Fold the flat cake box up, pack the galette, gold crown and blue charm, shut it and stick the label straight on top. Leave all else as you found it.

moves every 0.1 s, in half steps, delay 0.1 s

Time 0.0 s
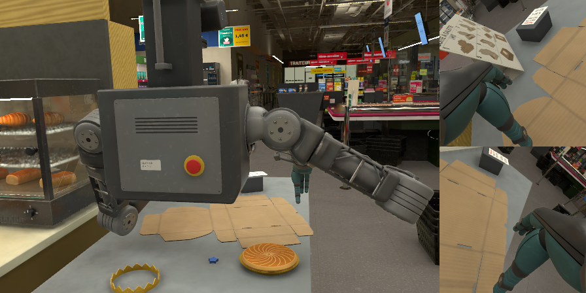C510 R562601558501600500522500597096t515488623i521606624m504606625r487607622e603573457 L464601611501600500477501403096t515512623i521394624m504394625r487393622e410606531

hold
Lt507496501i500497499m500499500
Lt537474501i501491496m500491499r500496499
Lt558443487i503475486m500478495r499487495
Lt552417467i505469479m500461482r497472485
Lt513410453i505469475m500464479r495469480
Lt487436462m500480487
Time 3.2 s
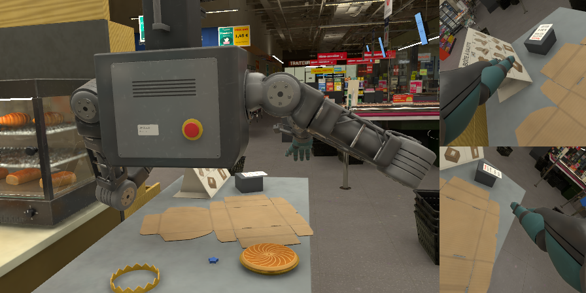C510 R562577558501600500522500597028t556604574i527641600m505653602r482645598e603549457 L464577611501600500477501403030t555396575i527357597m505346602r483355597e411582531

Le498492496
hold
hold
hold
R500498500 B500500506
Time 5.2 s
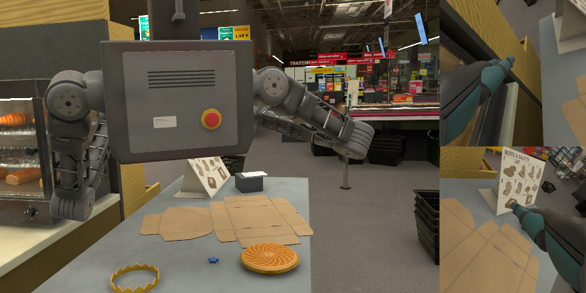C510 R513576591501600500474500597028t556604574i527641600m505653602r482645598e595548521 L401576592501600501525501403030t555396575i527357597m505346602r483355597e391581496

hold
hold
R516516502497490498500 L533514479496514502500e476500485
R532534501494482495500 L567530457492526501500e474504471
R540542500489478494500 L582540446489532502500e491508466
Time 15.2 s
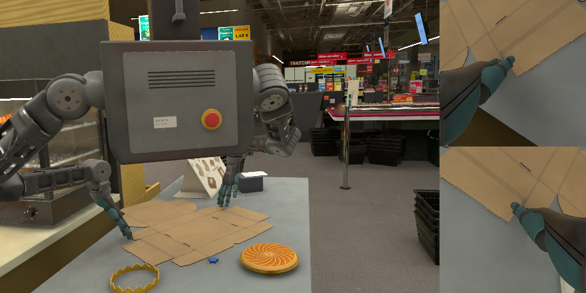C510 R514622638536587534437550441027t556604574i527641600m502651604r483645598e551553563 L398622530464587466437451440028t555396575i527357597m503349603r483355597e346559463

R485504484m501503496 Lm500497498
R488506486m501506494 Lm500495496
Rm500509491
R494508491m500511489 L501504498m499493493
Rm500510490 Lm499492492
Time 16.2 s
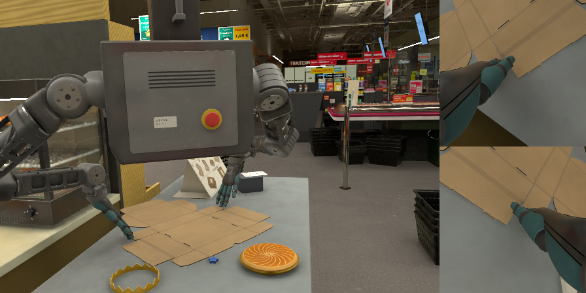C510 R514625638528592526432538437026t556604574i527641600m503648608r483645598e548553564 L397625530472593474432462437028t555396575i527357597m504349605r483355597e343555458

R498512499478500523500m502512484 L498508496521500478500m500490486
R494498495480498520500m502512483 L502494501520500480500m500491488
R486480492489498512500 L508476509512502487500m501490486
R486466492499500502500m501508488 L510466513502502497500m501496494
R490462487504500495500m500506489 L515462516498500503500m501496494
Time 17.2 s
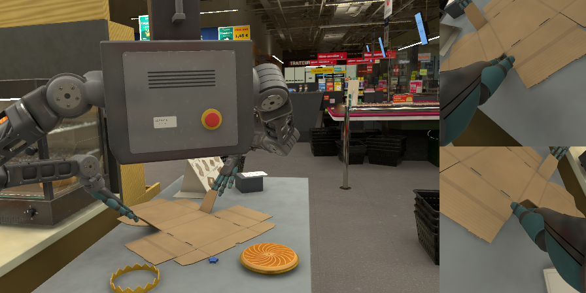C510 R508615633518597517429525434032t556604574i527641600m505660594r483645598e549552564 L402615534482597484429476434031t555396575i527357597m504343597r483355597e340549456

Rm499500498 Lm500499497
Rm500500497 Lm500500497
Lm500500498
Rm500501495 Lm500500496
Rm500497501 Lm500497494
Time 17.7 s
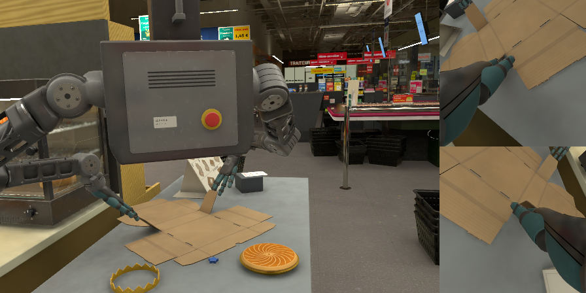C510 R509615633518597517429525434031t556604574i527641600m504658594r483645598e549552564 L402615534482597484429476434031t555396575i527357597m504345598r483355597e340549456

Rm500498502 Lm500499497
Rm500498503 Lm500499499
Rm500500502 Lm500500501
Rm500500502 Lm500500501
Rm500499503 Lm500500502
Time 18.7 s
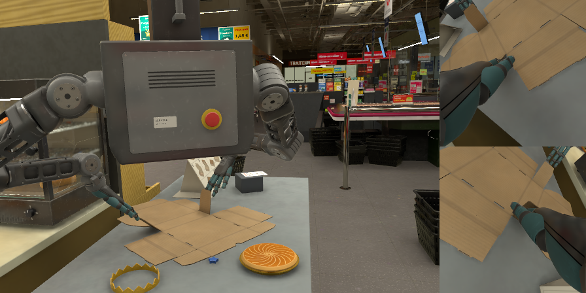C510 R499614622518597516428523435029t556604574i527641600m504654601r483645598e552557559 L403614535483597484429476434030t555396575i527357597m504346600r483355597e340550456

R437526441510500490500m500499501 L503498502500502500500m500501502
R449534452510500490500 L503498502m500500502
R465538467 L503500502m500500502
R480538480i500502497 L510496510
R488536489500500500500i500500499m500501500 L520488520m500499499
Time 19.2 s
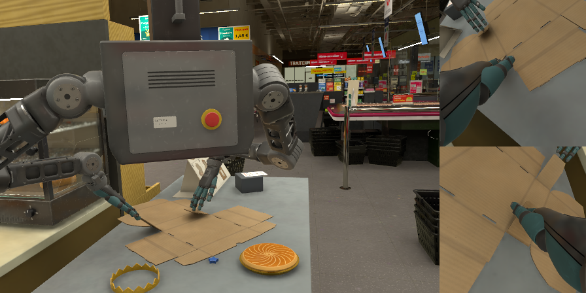C510 R487623611524595522430532437028t556604574i527641600m504652602r483645598e550563555 L404614536482597484428476435029t555396575i527357597m504348604r483355597e341551457

R492528494 L530488527502500497500m501502502
R497516498i500500499 L533496532509500492500m501498497
Ri500504495 L537504535509500492500r500499499
Rm499496504 L546512542502500497500m500496495
Rm500496505 L559516554494500505500m499496495r500500499
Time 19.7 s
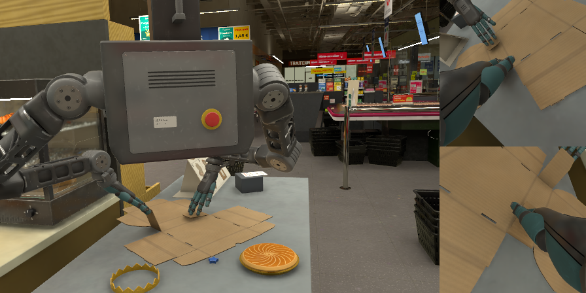C510 R486626611522595521429530436029t556604574i526640601m504656599r483645598e549564554 L414614545487598488427482434028t555396575i527357597m505350607r482354597e348561464

Rm500496505 L570518564486500515500m499496494r500500499
Rm500495506 L566520562485500516500m499496494r500501500
Rm500496505 L553530547489500512500m500496494
L533536527495500506500m500496493
Rm500495506 L518532513m500495493r500500501
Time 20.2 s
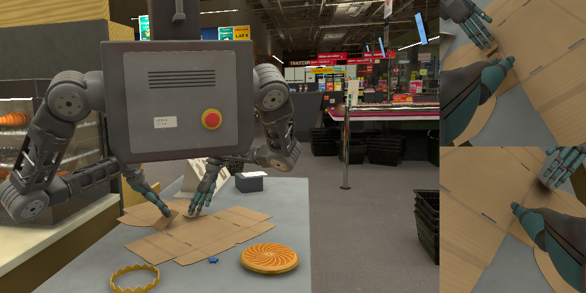C510 R486626611522595521429530436030t556604574i526640601m504656598r483645598e549564554 L428619557477595478430468436028t555396575i527357597m504349606r483355597e363573484

Rm500494507 L510526507m500496492
L506524505500500500500
R506486502m500493508 L502502501m500498494
R516446512m500493508 L490452490m500499496
R525412523505500494500m500494506 L475414479499500502500
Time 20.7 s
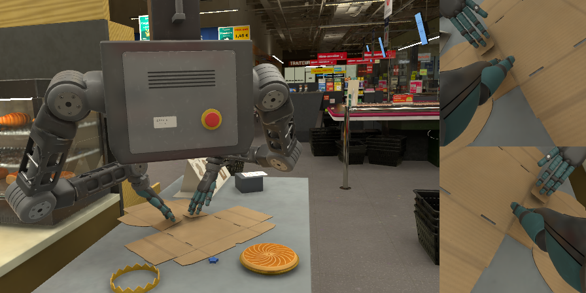C510 R487621611523595521430531436027t556604574i526641601m504651605r483645598e550563555 L429620558476595478430468436030t555396575i527357597m504345597r483355598e365574486

R534400535505500494500m500500499 L466404472498500503500m500501503
R540408540505500494500m500504496 L459410462494500505500
R548414543506500492500m500505495 L453414455492500507500m500502505
R540432537506500492500 L460432463492500507500m500503504
R522464521 L480466480m500501502
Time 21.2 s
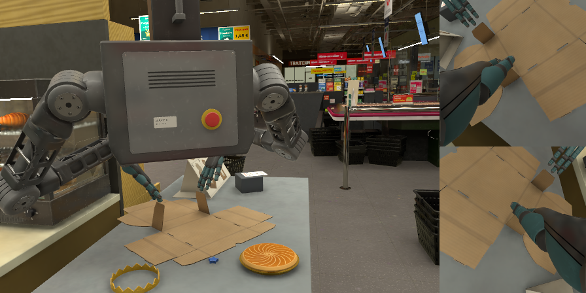C510 R498598621528592526432538438028t556604574i526641601m504653602r483645598e556554561 L418597549472593475432462438029t555396575i527357597m504347601r483355598e355567484

L495492494
hold
hold
hold
hold
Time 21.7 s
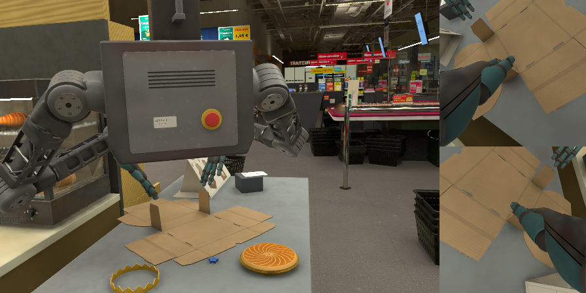C510 R499596622529592526432539438028t556604574i526641601m504653602r483645598e556553561 L418596548471592474432461438029t555396575i527357597m504347602r483355598e355566484

hold
Lt511508504i499505506m500502503
Lt523532520i497514514m500513511r501505505
Lt515563538i496529523m500527519r502514513
Lt481586546i496530521m500534517r504528520
Lt442588532i497520512m500534512r504530518
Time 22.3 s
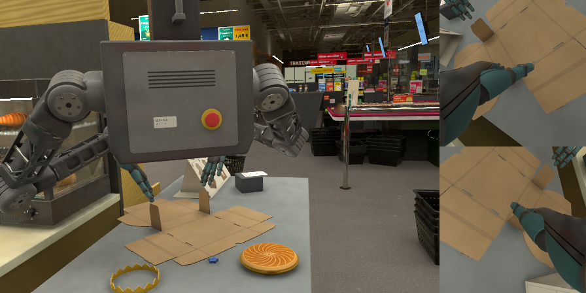C510 R499596622529592526432539438028t556604574i526641601m504653602r483645598e556553561 L418596548471592474432461438050t577436601i523376615m504366617r484364606e355566484

Li498513506r503522511
Lt468530500r501513505
Lt489512497
Lt494505498
Lr500501500
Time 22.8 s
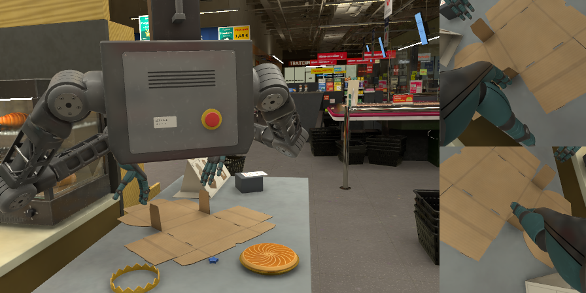C510 R499596622529592526432539438028t556604574i526641601m504653602r483645598e556553561 L418596548471592474432461438096t518511623i521394624m504393625r487393622e355566484

R510502487 L502500501t497487501i500514501m500511500r500510500
R534508458499500502500 L507500508505496496500t499483501i500516501m500513500r500512500
R554516431498500503500e577504453 L512502514509492494500t499484501i500514500m500513500r500511500
R558520419 L514502515510492493500t500488500i500512500m500513500r500511500
R550522420498500503500 L511502516509494492500t500487500i500513500m500512500r500511500
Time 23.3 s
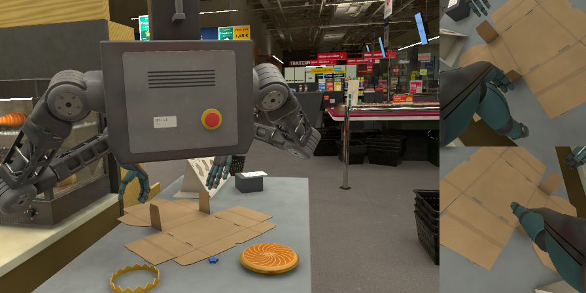C510 R506599612528593526432538438028t556604574i526641601m504653602r483645598e565554555 L420597550475594477433466434072t515495624i521411625m504407625r487405622e356567483

R536528422 L509502514510494493500t500487500i500513500m500512500r500511500
R524536421 L511502516510492493500t500488500i500512500m500512500r500511500
R511546421 L512502514510492493500t500491500i500512500m500512500r500512500
R499554424498500499500 L511502516510492493500t500491500i500504500m500512500r500512500
R489558427 L511502516512492491500t500497500i500505500m500506500r500511500
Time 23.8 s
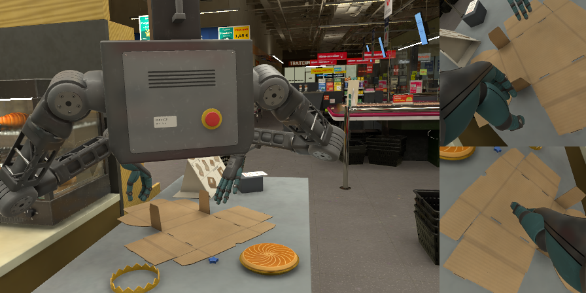C510 R513610588527593525431537437028t556604574i526641601m504653602r483645598e582554539 L423597555484598485436478426033t515478624i521431625m504428625r487425622e357569481

R486558438501500498500 L511502516512492491500t500497500m500504500r500506500
R491554456 L512502514509494492500i500501500m499500500r500504500
R495548476 L514502515510494493500t501490498i500505499m500503500
R500540493 L512502517510492493500t500497499i500502500m500501500
R503536500 L512502514510492493500t501489497i500507498m500503499
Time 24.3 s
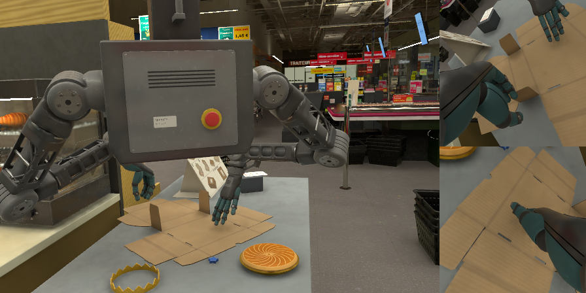C510 R511623578528593525432538438028t556604574i526641601m504653602r483645598e583557533 L427598559492599493440490421021t516470623i521435625m504432625r487433622e359571478

R507532508 L511502516510492493500t499503501i500498500m500501500
R507524508 L511502516510492493500
R506516505 L512504514509492492500
Rm498496505 L510504513510494493500
Ri501503496 L510502513510494493500
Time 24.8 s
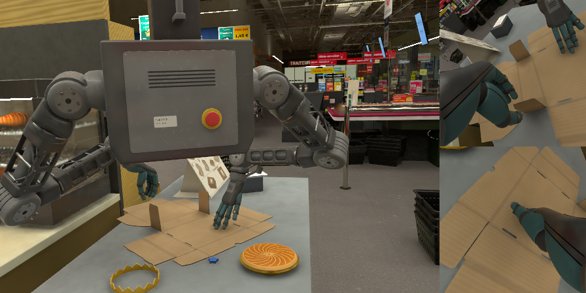C510 R512627580526594524431535437031t556604574i526641600m505658596r483645598e582558533 L430598563499600501445500416024t515472624i521433625m504433625r487433622e361572476

Rm498495506 L510502513510492493500t500501500e517514488
Ri501503495m498494507 L510506513510492493500e518514486
Ri501503495m498494508 L508516509506496495500
Ri501503494 L504526505504498498500
Ri501503494m498493509 L502528501
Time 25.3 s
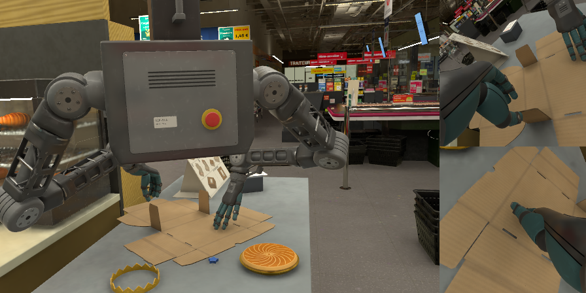C510 R512628580525594524431535437031t556604574i527642599m505658596r483645598e582558533 L433601567505600509450510414025t515473624i521433625m504433625r487433622e364575472

Ri500501498m498490511 L501518498
Ri500501498m498489513
Ri500500499m498489513
Ri500500499m498489512 L498500499
Rm498488513 L498506499
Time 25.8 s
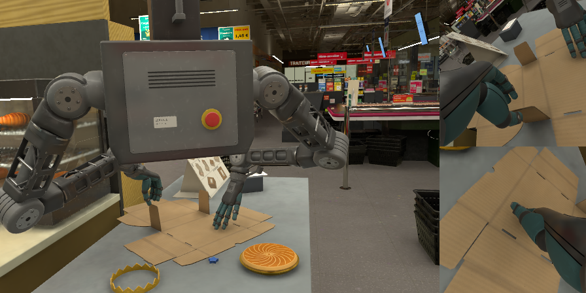C510 R511627580525594523431534436030t556604574i527640601m505657598r483645598e582558533 L433604567505599509450510414025t515473624i521433625m504433625r487433622e365576471

Ri500500499m498487513 L498520499
Ri500504495 L498534499
Ri500505494m497487513 L498538499
Ri500506493 L500532500
Ri500504495m497487513 L500518500
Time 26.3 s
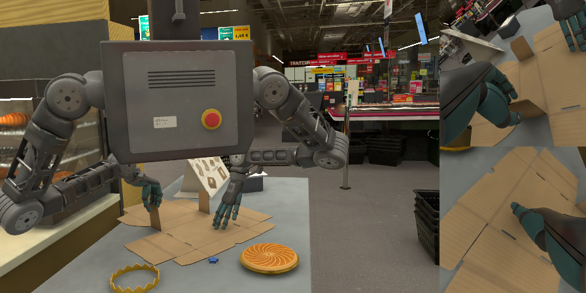C510 R511627579524594523431533436029t556604574i526640601m505655600r483645598e582558533 L433611567504599509450510414025t515473624i521433625m504433625r487433622e365576469

Rm497486514
Ri500500499m498486514
Ri500500499m498485514
Ri500500499m498485515 L500502500t500495500i500503500m500504500r500506500
Ri500500499 L500510500
Ri501504495m498485515 L500516500t500495500m500504500r500506499
L500514500t500496500i500503500m500505500r500506499
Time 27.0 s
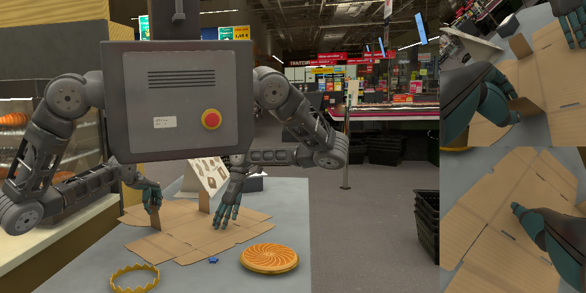C510 R511627579524594523431533436027t556604574i526638603m504654601r483645598e582558533 L433614567505599509450510414018t515469624i521436625m504437625r487438622e366576469

L500508500501500498500t500496500r500506500
Rm498484515 L500506500t500496500i500503500m500505500
L500506500t500501500i500503501m500505500r500499500
Li500503500m500505500r500499500
Li500504500m500505500
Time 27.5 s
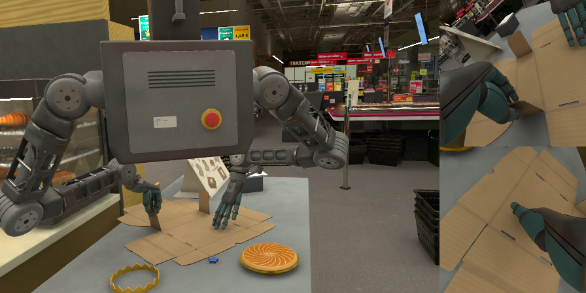C510 R511627579524594523431533436028t556604574i526640601m504654601r483645598e582558533 L433615567505599509450511414011t515467625i521439625m504443625r487442622e366576468

Li500506500m500505500
Rm498484515 Lt500499500i500504500m500504500
Li500505500m500501500
Lt501497500m500501500r500501500
L505498496t501490498i500504499m500502499r500502499
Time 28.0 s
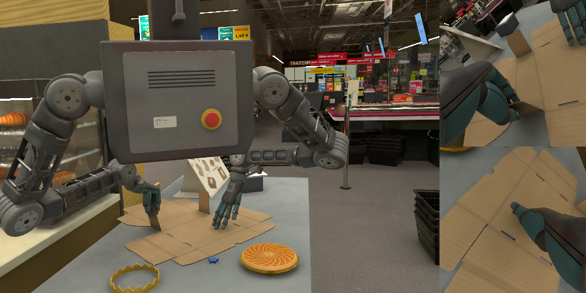C510 R511627579524594523431533436028t556604574i526640601m504654601r483645598e582558533 L433616567505599509450511414007t514469625i521445625m504448626r487441622e366577468

Rm498483515 L515490486t502485495i500506497m500505497r500503499
Ri500503496 L525486479t502482493i500507496m501507496r501503499
Rm497484514 L529486477t502485494
L527488477t502485495i499505498m501510496r501503499
L529486477
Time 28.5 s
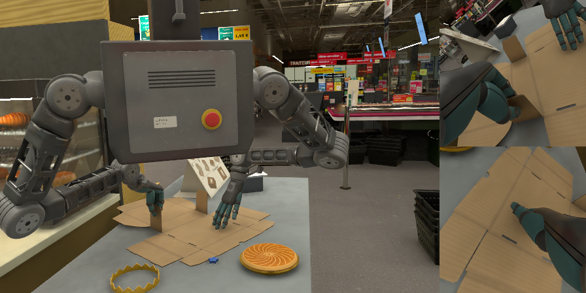C510 R511627579523595523430532436027t556604574i526640601m505652604r483645598e583558533 L438614563505599509450511414000t515464623i521451623m504447626r488443622e368578466

L532492474
Rm496486512 L532496474t502484495i500506498m501507496
L529502474
Rm494487511 L529508474
L529512474i499508497m500506497
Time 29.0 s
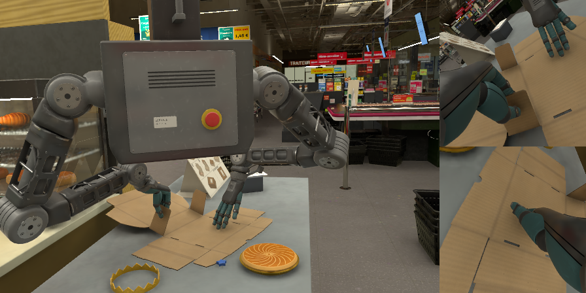C510 R511627579523595522431532435026t556604574i526640601m508650605r483645598e583558533 L445614557505599510450511414000t514464624i521450624m505450625r488445621e372580462

Rm492488510 L529520471
Rm491489510 L524528471i499510496
Rm491490509 L523540469
Rm490491509 L521552468t505485495i500509497
L519562467
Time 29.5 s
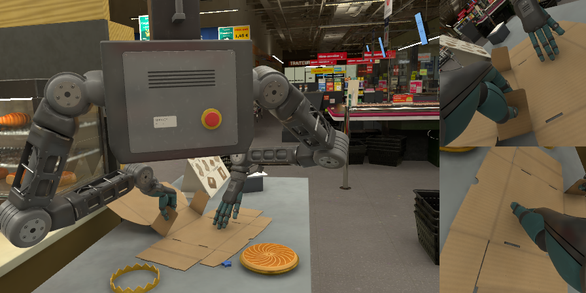C510 R512627580523595523431532435026t556604574i526640601m509650605r483645598e583557533 L451615552505599511451513414000t509461623i520446625m504450625r488445621e376581458

Rm489492508 L510562470
Rm488493507 L493542480
Rm487493506 L480526490
Rm487493506 L480526493
hold
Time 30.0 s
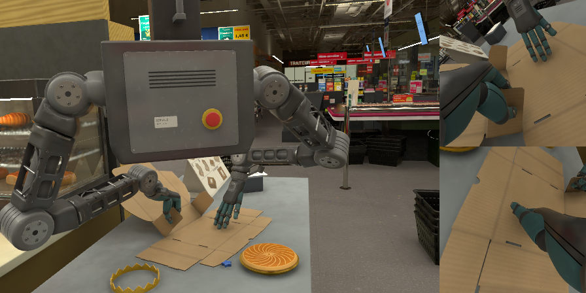C510 R512627580523595523431533435027t556604574i526640601m507652604r483645598e583558533 L453617550505599511451512414000t509461622i521446626m504449626r488445621e377581457

R497512498507506490500m487494506
Rm487494505
Rm487494505
Rm488493506 L493528490498496503500
Rm488494505 L498524489499484504500
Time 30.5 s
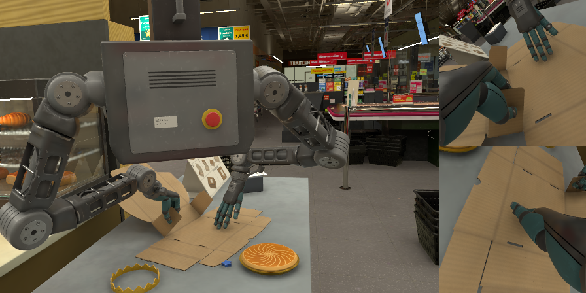C510 R512627580524594522431533435027t556604574i526640601m504652603r483645598e583558533 L452617550506599511451512414000t509461622i521446626m504449626r488445621e377581456

L505518486501472506500
Rm490495505 L509514484502468504500
Rm490495504 L512512484504470505500
L514512481504478508500
Rm492495504 L519514477506486509500
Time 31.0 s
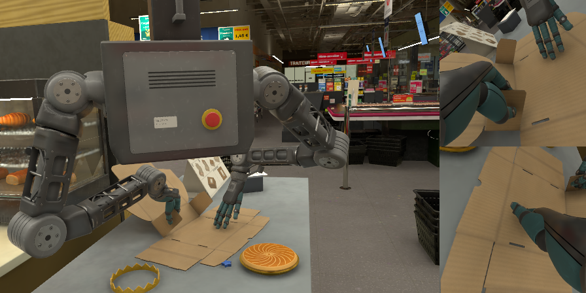C510 R512627580524594523431533435028t556604574i526640601m502653603r483645598e583558533 L453617548497599514473512405000t508460622i521448626m504448626r488445621e392584447

L519518474507494510500
Rm494495505 L519522472506498512500
L516526472508500513500
Rm495495505 L517530473508502513500
L515534476506502515500
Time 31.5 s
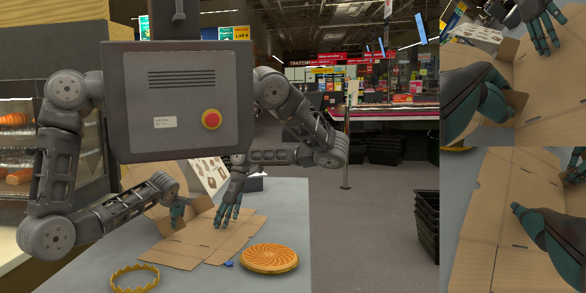C510 R512627580524594523431534436028t556604574i526640601m499654601r483645598e583558533 L457620543485597521476518405000t508460622i521448626m504447626r488444621e397583442

Rm496494506 L514538481506500515500t509487496i500507496
Rm497494506 L511540486506500515500
Rm498494506 L507534488505500514500
L502524491
Rm499494507
